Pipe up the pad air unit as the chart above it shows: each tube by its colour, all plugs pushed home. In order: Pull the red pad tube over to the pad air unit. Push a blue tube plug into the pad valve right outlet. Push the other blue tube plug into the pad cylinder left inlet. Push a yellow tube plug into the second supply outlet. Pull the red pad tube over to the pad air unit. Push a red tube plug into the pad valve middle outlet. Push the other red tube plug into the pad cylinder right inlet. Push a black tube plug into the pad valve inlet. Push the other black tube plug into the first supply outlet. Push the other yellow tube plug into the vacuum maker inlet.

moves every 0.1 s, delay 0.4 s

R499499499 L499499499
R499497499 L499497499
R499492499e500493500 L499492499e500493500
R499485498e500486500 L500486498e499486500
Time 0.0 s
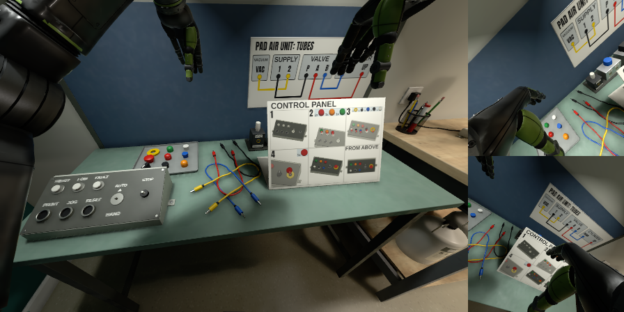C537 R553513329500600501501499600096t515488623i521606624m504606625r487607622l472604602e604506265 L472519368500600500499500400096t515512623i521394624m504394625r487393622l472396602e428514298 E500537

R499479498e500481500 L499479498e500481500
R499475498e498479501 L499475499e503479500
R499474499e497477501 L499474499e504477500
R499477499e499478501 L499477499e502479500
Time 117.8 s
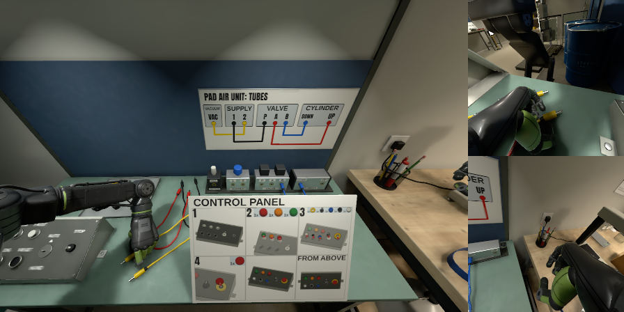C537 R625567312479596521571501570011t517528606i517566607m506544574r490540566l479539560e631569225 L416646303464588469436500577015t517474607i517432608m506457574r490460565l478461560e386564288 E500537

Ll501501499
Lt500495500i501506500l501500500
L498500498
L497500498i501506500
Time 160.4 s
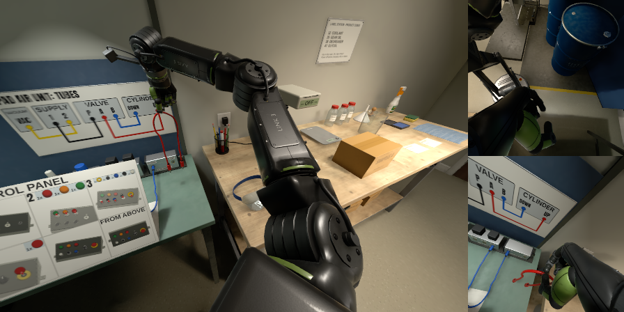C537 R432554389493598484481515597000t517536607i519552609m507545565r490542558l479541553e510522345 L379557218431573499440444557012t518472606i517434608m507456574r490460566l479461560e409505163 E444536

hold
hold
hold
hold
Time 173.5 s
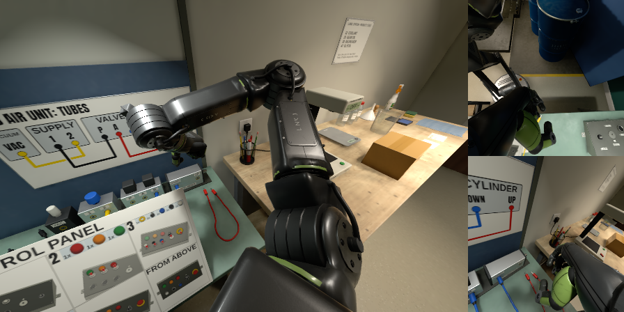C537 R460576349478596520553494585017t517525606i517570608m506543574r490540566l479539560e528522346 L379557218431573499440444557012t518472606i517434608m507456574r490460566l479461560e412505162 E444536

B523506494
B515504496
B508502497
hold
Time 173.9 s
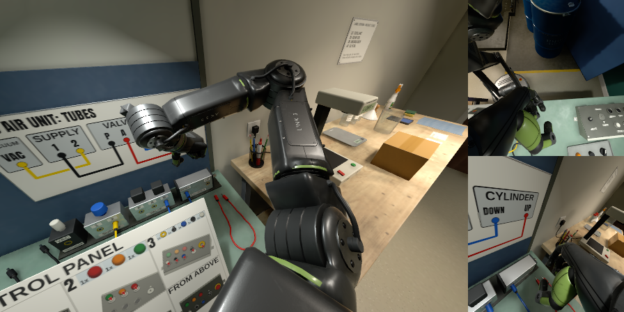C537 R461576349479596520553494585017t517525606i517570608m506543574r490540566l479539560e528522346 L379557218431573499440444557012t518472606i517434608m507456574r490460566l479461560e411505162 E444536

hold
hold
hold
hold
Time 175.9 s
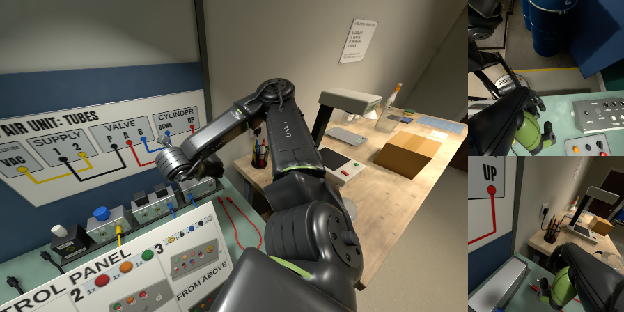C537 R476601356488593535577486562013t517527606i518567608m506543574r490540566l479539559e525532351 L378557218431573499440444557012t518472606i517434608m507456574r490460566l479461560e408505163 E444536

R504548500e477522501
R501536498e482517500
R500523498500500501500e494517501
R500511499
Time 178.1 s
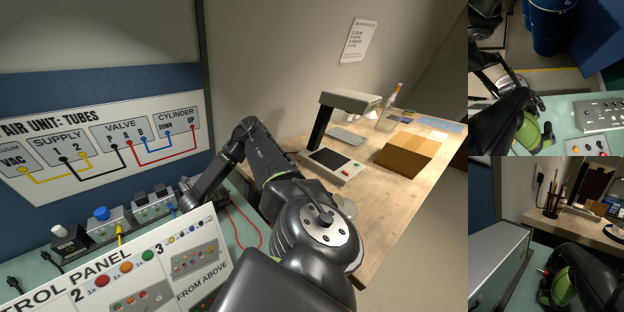C537 R482644362495591542585482550014t517527607i518567608m506543574r490540566l479539560e512558354 L378557218431573499440444557012t518472606i517434608m507456574r490460566l479461560e409505163 E444536

hold
hold
R501500500500500501500
R501501499499500502500
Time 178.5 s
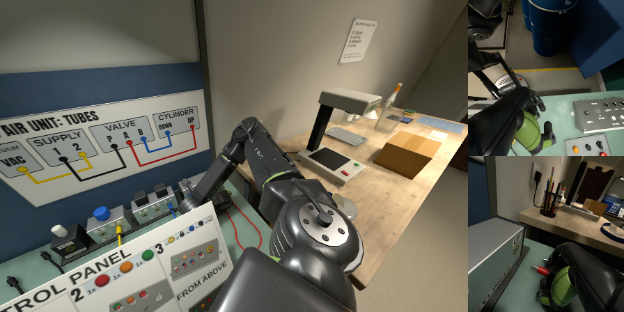C537 R483644359495591542585482550014t517527607i518567608m506543574r490540566l479539560e512559354 L378557218431573499440444557012t518472606i517434608m507456574r490460566l479461560e409505163 E444536

R501502499498500502500
R501499499500500500500
R501499500500500500500i499500500
hold
hold
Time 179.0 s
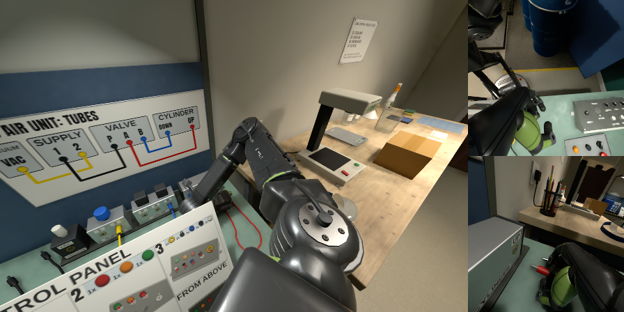C537 R483645359493591541585483550014t517527607i518567608m506543574r490540566l479539560e513559354 L378557218431573499440444557012t518472606i517434608m507456574r490460566l479461560e409505163 E444536

hold
hold
hold
Rt500502500i500498500
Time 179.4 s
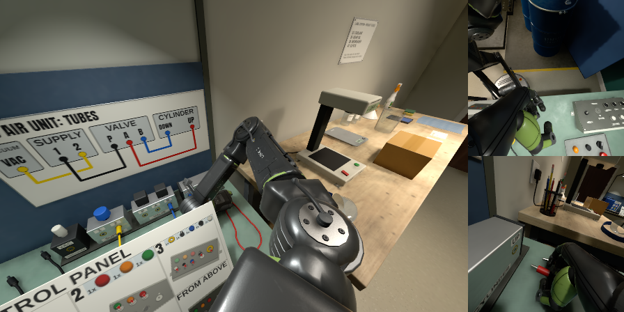C537 R483644359493591541585484550014t517527607i517567608m507543574r490540566l479539560e514559355 L378557218431573499440444557012t518472606i517434608m507456574r490460566l479461560e409505164 E444536

Rt500505500i501495500
R501499500
Ri501495500
Ri500495500
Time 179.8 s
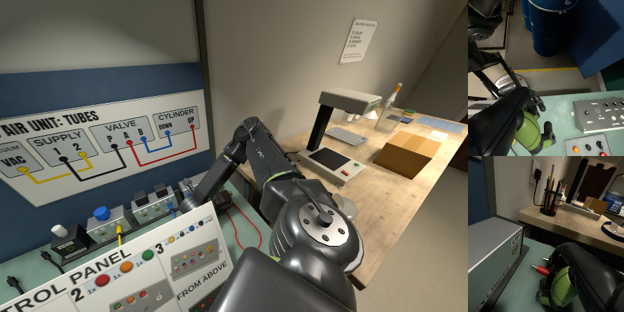C537 R483644359493591541585484550014t517527607i517567608m507543574r490540566l479539560e514559355 L378557218431573499440444557012t518472606i517434608m507456574r490460566l479461560e409505164 E444536

Rt500501500i500495500
Rt500497500i500495500
Rt500498500i500499500
Rt501505497i501495497m500500499r500500499l500500499
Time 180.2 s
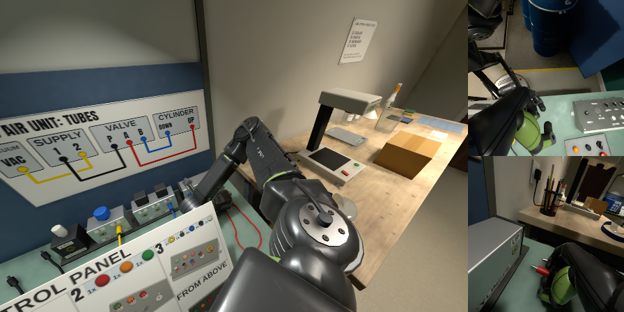C537 R483644359493591541585484550006t517531607i518562608m507543574r490540566l479539560e514558355 L378557218431573499440444557012t518472606i517434608m507456574r490460566l479461560e408505164 E444536

R501499499t501514493i502490493m500500497r500500497l500500497
Rt502520489i503484489l501500497
Rt502520489i504483488m500500497r500500497
Rt502521488i504481488m500500497r500500497l501501498
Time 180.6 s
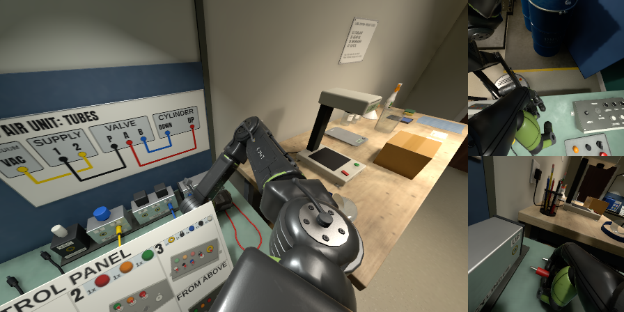C537 R483644359493591541585484550006t517530607i518558608m507543574r490540566l479539560e514558354 L378557218431573499440444557012t518472606i517434608m507456574r490460566l479461560e408505163 E444536

Rt502521487m500500497l501500498
Rm500500497r500500497l500500498
R500497499i504481487m500500497r500500497l500500498
R500490499
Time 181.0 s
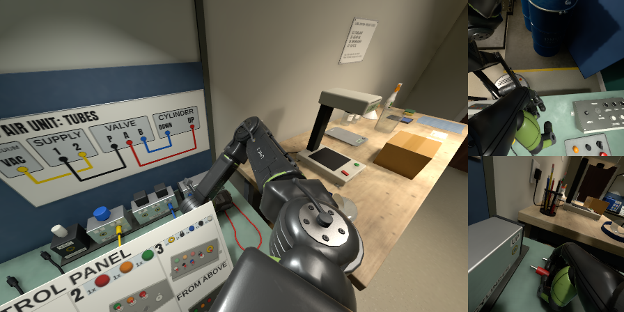C537 R483644359493591541585484550002t518533607i519557607m507543570r490540562l479539557e514558354 L378557218431573499440444557012t518472606i517434608m507456574r490460566l479461560e409505163 E444536

R498480498m500500497r500501498l500501498
R492468494
R485460489
R476462483501499499500i504481486m500501498r500501499l500501498
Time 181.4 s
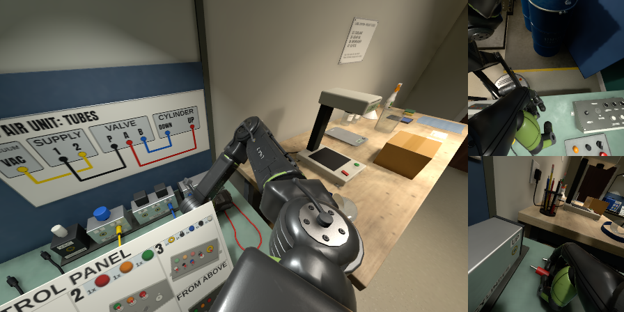C537 R483644359493591541585484550002t518533607i519557608m507544567r490540559l479540554e514558354 L378557218431573499440444557012t518472606i517434608m507456574r490460566l479461560e409505163 E444536

R467470478
R459481473501499499500e452490487
R455490470r499501499e443487480
R454496469500499499500e440485472
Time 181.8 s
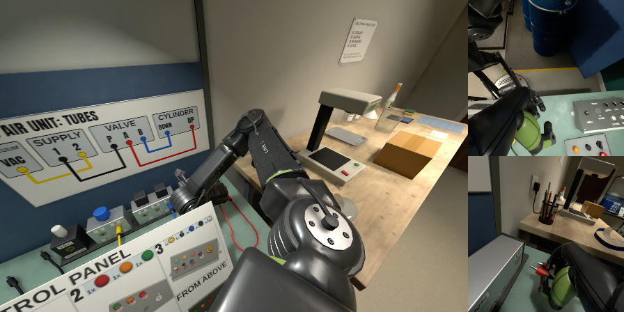C537 R478629356493591541585484550002t518533607i519557608m507544564r490541558l478541552e515552354 L378557218431573499440444557012t518472606i517434608m507456574r490460566l479461560e408505163 E444536

R454499468500499499500e444491469
R455502469501499499500e449496466
R458507471e455500465
R466516476500499500500
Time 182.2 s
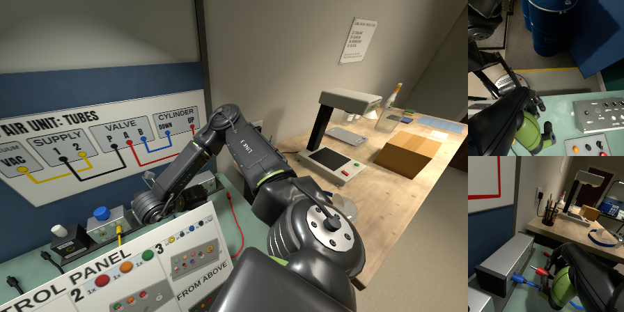C537 R460622344494591542584482551002t518533607i519557608m507545563r490542556l478542551e496547349 L378557218431573499440444557012t518472606i517434608m507456574r490460566l479461560e409505163 E444536

R476524483500499500500e477525481
R487524491e487527490
R496518497e494517495
R500510499
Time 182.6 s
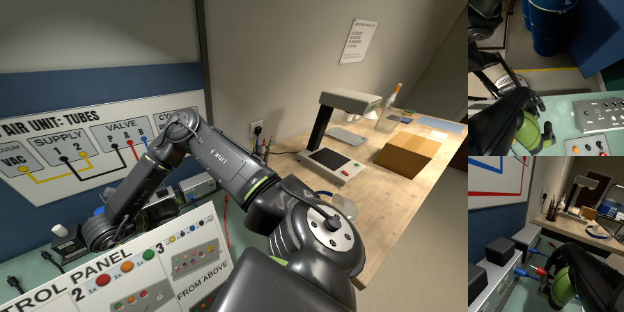C537 R441625331495590543583480552002t518533607i519557608m507545563r490542556l478542551e473545334 L379557218431573499440444557012t518472606i517434608m507456574r490460566l479461560e409505164 E444536

hold
hold
hold
hold
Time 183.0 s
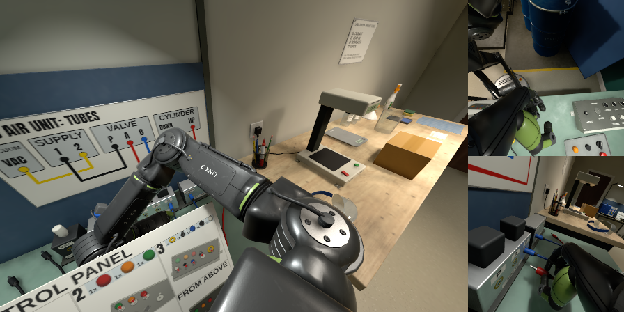C537 R435635327495590543583480552002t518533607i519557608m507545563r490542556l478542551e466554328 L379557218431573499440444557012t518472606i517434608m507456574r490460566l479461560e409505164 E444536

hold
R501499502
R502499502
hold
hold
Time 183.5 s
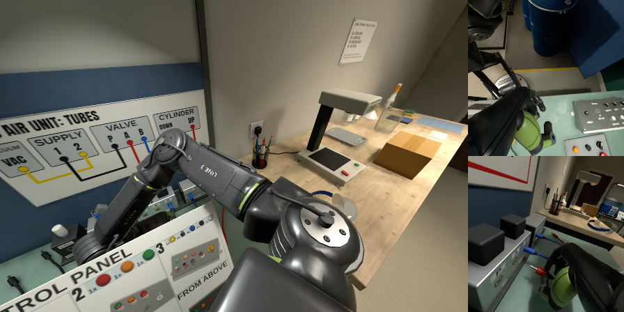C537 R435635327494590543583480553002t518533607i519557608m507545563r490542556l478542551e465555328 L379557218431573499440444557012t518472606i517434608m507456574r490460566l479461560e409505164 E444536

hold
hold
hold
hold
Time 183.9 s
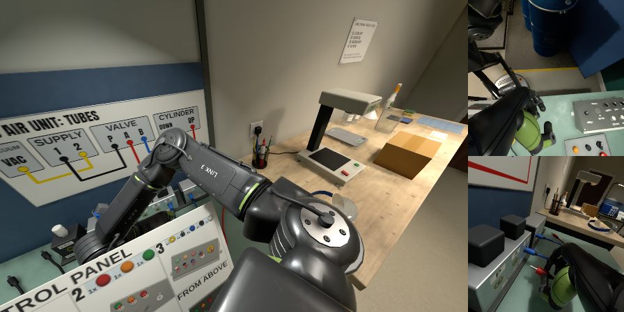C537 R435635328494590543583480553002t518533607i519557608m507545563r490542556l478542551e466555328 L379557218431573499440444557012t518472606i517434608m507456574r490460566l479461560e409505164 E444536

R501499500
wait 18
R497499505499498499500
R494499510497496498500
R493498513496496498500
R493498512497496498500
R494499509498498499500
R496499507
R498499505
